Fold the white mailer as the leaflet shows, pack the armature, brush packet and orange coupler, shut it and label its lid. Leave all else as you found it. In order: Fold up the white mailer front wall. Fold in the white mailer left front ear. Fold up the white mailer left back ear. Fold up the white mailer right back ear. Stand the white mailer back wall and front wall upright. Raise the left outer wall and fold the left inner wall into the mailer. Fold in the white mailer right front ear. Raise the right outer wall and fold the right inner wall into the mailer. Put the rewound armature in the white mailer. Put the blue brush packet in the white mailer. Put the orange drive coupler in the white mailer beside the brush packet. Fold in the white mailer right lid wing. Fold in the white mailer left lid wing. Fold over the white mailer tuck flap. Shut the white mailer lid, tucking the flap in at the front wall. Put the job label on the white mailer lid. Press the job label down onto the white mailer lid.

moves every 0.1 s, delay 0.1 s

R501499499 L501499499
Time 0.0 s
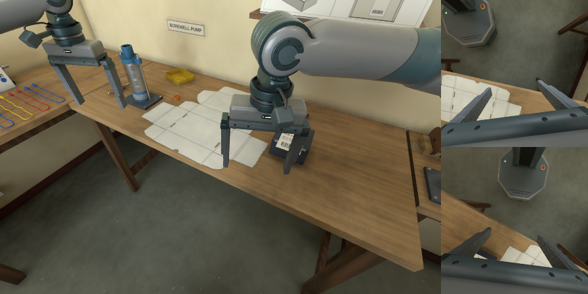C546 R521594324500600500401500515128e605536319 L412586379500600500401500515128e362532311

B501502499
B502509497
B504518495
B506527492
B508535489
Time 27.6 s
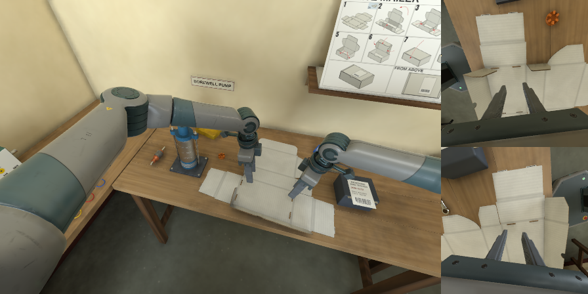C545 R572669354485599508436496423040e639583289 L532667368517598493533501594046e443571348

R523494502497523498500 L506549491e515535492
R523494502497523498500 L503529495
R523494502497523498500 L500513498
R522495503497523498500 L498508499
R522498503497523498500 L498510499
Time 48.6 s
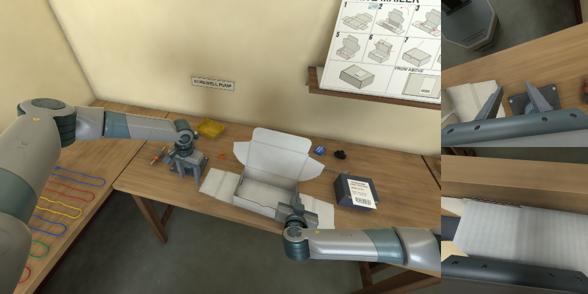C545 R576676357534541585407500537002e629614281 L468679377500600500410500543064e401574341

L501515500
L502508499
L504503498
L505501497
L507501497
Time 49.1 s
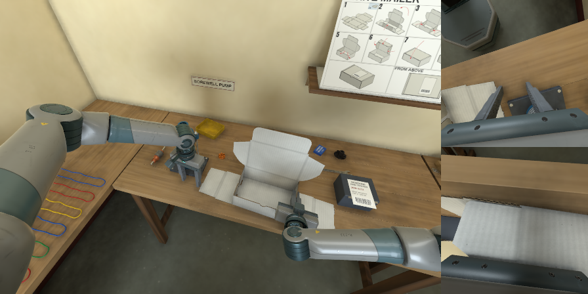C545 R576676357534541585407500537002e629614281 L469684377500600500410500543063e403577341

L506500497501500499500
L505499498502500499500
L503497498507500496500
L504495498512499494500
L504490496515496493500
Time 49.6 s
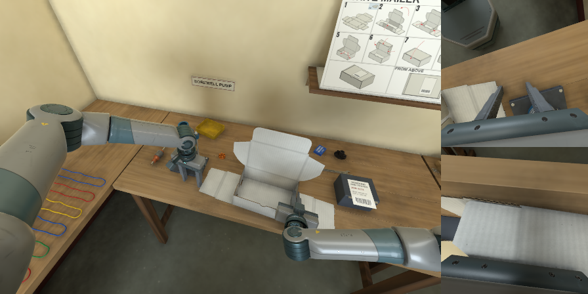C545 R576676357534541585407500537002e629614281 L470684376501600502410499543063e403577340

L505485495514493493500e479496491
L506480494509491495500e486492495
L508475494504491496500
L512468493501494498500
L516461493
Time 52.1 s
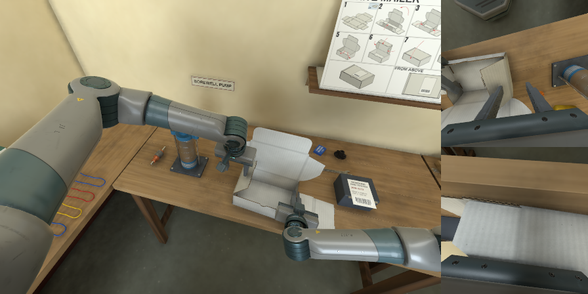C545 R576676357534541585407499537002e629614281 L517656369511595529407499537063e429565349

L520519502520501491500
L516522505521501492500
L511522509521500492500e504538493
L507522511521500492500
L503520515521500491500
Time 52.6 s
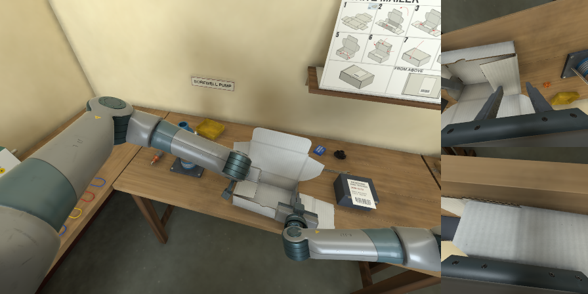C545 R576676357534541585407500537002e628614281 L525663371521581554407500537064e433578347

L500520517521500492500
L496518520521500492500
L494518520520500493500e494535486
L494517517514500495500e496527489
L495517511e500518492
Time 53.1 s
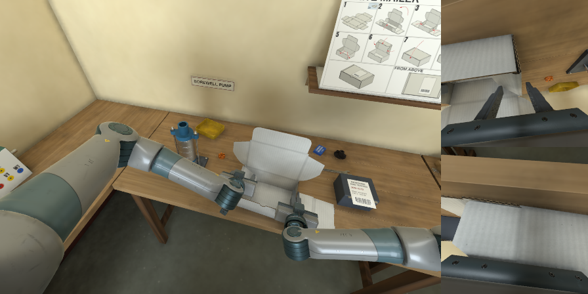C545 R576676357534541585407500537002e628614282 L526671377530559575407501537064e431594342

L497512506e501510496
L498507503501499500500e502505498
hold
hold
hold
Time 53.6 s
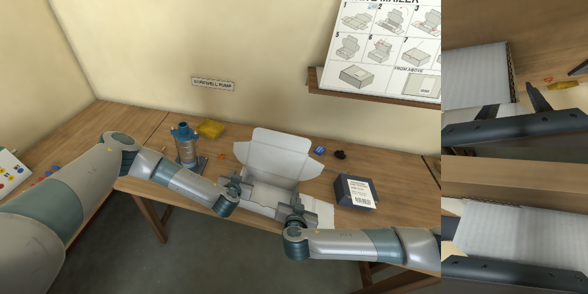C545 R576676357534541585407500537002e628614282 L525675380532553579407501537064e431599340

L499500500500500501460
L499500500500500501460
L499500500500500500460
L498499501500500500477
hold
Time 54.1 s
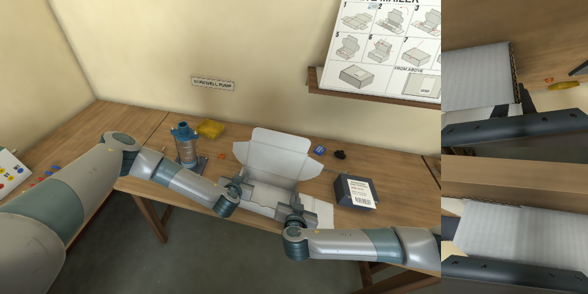C545 R576676357533541585407500537002e628614282 L526676380532553578407501538024e431599340

hold
hold
L500500500501500502500
L502499499
L502498499
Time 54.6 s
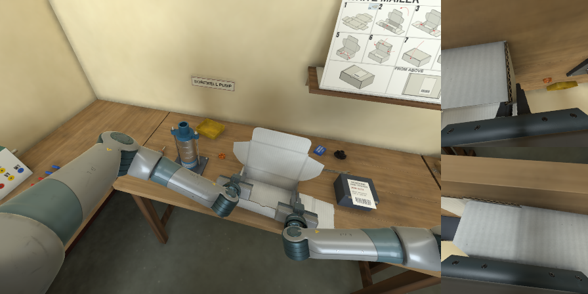C545 R576676357534541585407500537002e629614282 L525675380532553579407501537010e430599340

L502497499501500500497
L502496499
hold
L502497499
hold
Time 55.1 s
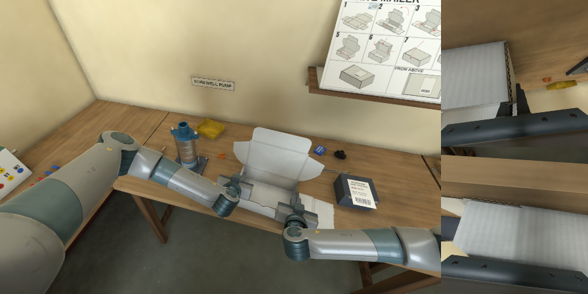C545 R576676357534541585407499537002e629614281 L525675380531553579407500537009e430599340

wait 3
L502502499
L502506499
L502509499
L502512499
L502516499e505508497
L502520499e506511496
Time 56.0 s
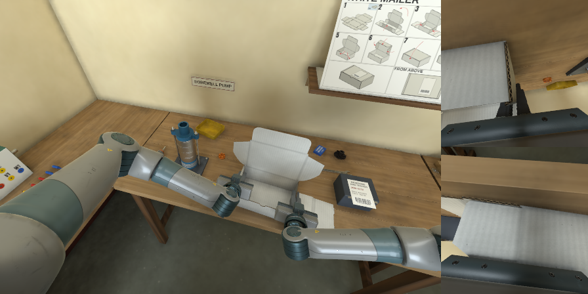C545 R576677357534541584407500537002e629614282 L525675381531553579407500537009e431599340

L502523499
L501526499500500499504
L501523499500500499500
hold
hold
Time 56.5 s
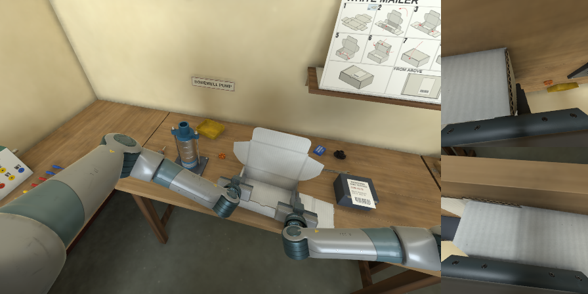C545 R576676358534541584407500537002e629614283 L525679382531554578407499537010e432600341

hold
hold
hold
R500501501500500500500
hold
hold
L502514499
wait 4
R500500501500500500540
R500500501500500500540
R500501501500500500540
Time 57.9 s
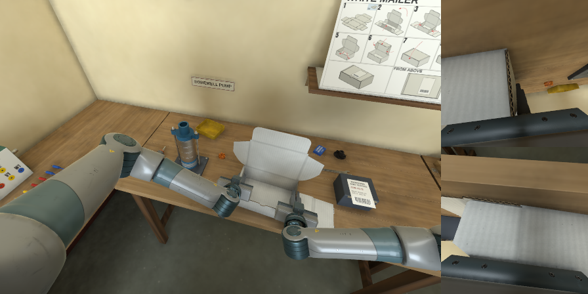C545 R576676358534542584407500537020e629614283 L525679381531555578407500537009e432600341

R500501500500500500522
hold
hold
R500497500
R500486499501500499500
R500475497499500500500
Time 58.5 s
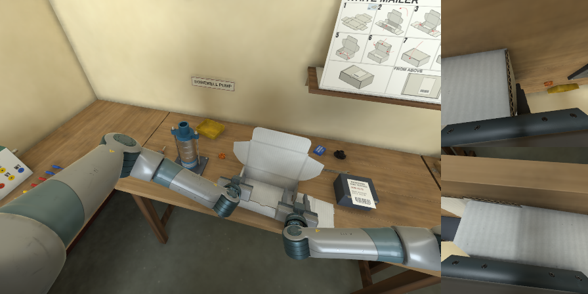C545 R576676358534542584407500537064e629614282 L525679381531555578407500537009e432600341

R500472495494500502500e512481504
R501475493488500505500
R500478492483500506500
R500480491481500507500
R500480491480500507500
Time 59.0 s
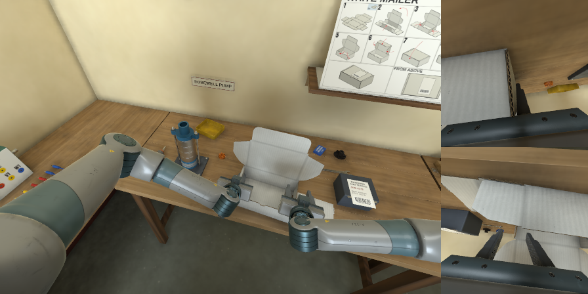C545 R576667355532552580407500537064e634607283 L525679381531555578407500537009e432600341

R500482489481500508500e514470505
R500487480480500508500e514472502
R500494471479500508500e514477497
R500498464478500508500e515480493
R500499462479500508500e514481492
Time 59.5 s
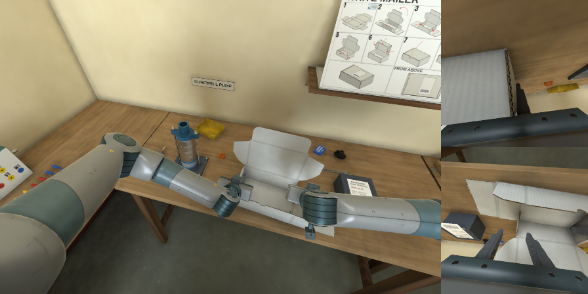C545 R576660349525575561407500537064e640595284 L525679381531555578407500537009e432600341

R500500461479500508500
R500500461478500508500
R500500461478500508500
R500500461478500509500
R501502461478500509500
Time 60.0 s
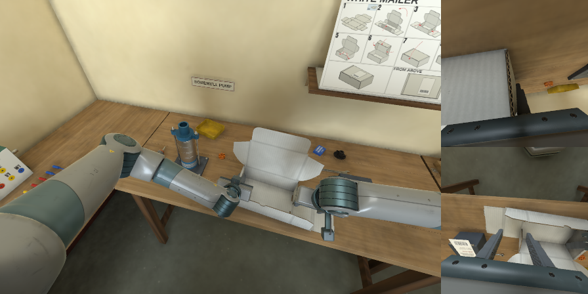C545 R576660333514592536407500537064e645589280 L525679381531555578407500537009e432600341

R502506463479500508500
R506518470481500507500
R510532477485500506500e507503486
R515547485e505511484
R518551494e503514485
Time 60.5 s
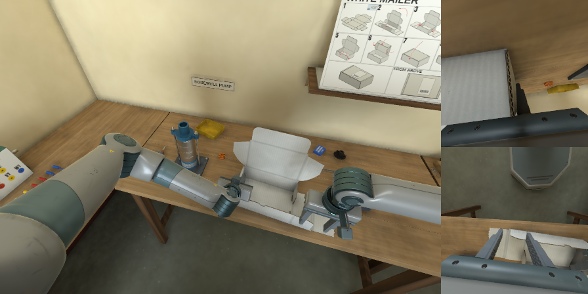C545 R577665318504600509407500536064e650586275 L525679381531555578407500537009e432600341

R522539511e502508491
R523521528e499501500
R517506542500500500500
R504501547
R489501547
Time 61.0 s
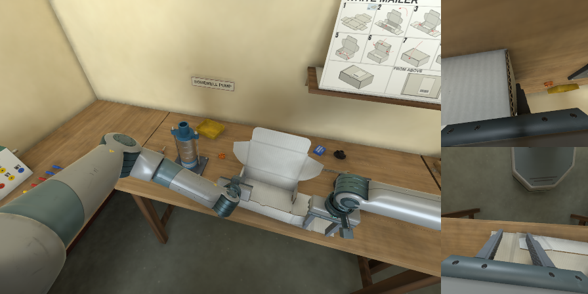C545 R585678323501600505407499536064e650589272 L525679381531555578407500537009e432600341

R474500542
R461500530
R454501515500501499500
R451500498e473512528
R456500486
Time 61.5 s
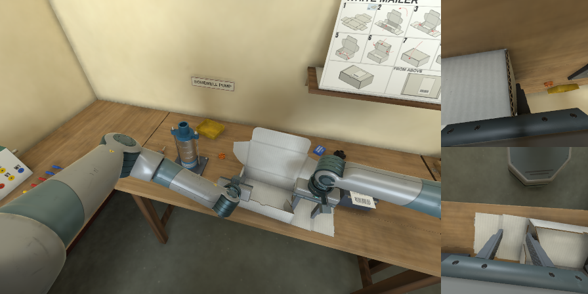C545 R575679338502600505407500536064e640592285 L525679381531555578407500537009e432600341

R470500485
hold
hold
R498501498
hold
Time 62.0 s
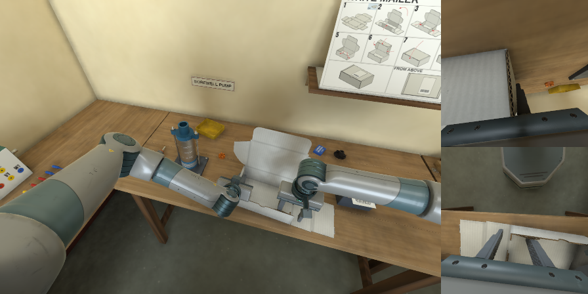C545 R564678335502600505407500537064e635595290 L525679381531555577407500538009e431600341

hold
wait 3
R502501501
R514501509
R528501516
R542501514
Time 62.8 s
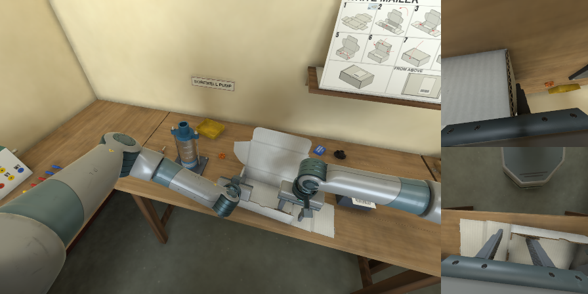C545 R566678336502600505407500537064e635595290 L525679381531555577407500538009e432600341

R548501504
R547500488
R545500479e529486466
R550500479499498500500
R558501485498497501500
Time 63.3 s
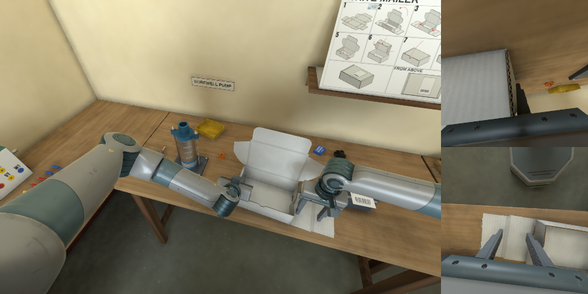C545 R584678334502600505407500537064e645590280 L525679381531555577407500538009e431600341

R565501491497496501500
R568502493497496501500
R568501494497496501500
R563501494497497500500
R544500497498498500500
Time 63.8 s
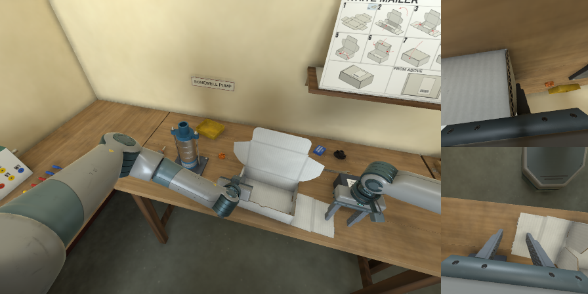C545 R611679330500600501405500532064e655583265 L525679381531555577407500538009e431600341

hold
R507500500
Re500497502
hold
hold
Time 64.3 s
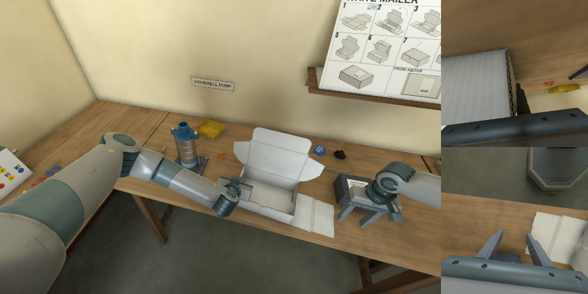C545 R619679329500600500405500530064e657581260 L525679381531555577407500538009e431600341

hold
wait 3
R498500501
hold
hold
hold
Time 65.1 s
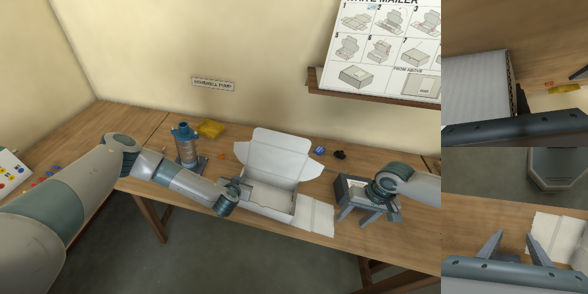C545 R619679329500600500405500530064e657581261 L525679381531555577407500538009e431600341

R500501500
R500507498
R500514495500501500500
R499517495
R499515497
R497509501
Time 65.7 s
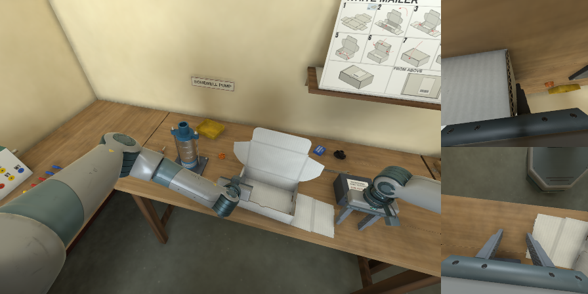C545 R619683328500600500405500531064e657582260 L525679381531556577407500538009e431600341

R496504502
R494501502
R492501503
R493500503501500500500
R495499502503500499500
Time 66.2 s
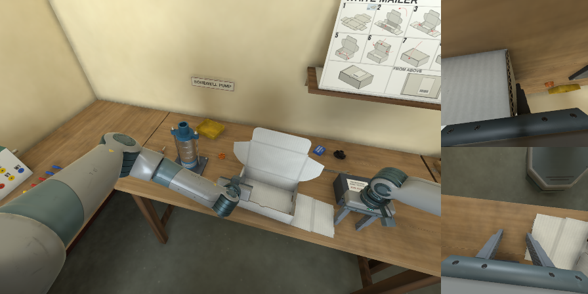C545 R617685328500600500405500531063e656583261 L525679381531556577407500538009e431600341

R496498502508500498500
R496495502513501496500
R495491501515504496500
R493486501514507496500
R491481501510509498500
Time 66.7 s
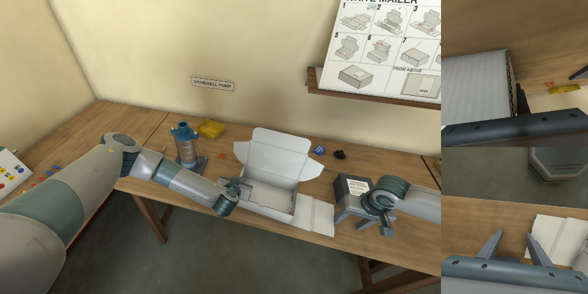C545 R617683328506599513406501534063e658583257 L525679381531556577407500538009e431600341

R489476501505509499500
R486468503
R482461506e501487508
R478458509
R475458510
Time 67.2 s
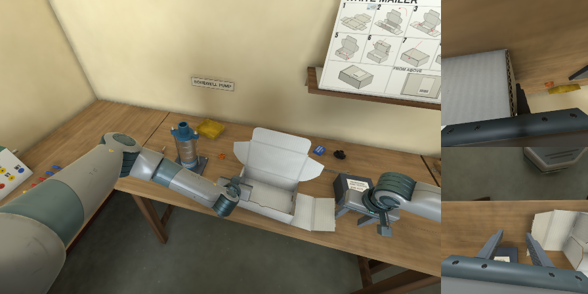C545 R613671329510598518410501543063e659581255 L525679381531556577407500538009e431600341

R471460512
R468463513
R464468515499500502500
R462473516496499503500
R458481518492498504500
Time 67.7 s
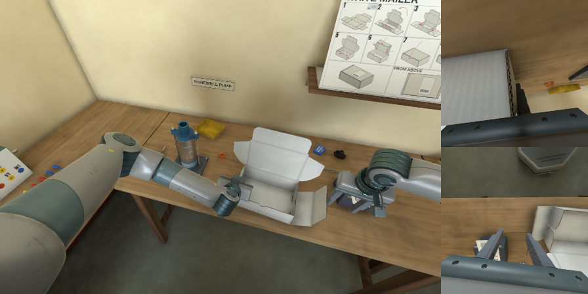C545 R601656334508598518410500543064e657577263 L525679381531556577407500538009e431600341

R457490519489497505500e475501548
R457504519487496505500e471505549
R461514517489497504500
R467512514498498501500
R474505511509499497500
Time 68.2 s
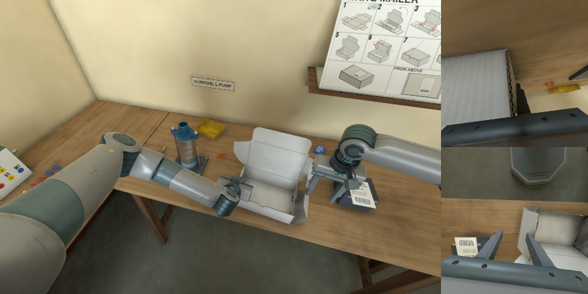C545 R585655341501600503408500539064e648578281 L525679381531556577407500538009e431600341

R478498511517499494500
R480498511520499492500
R479501513520500492500
R480506515520500492500
R481511516520500492500
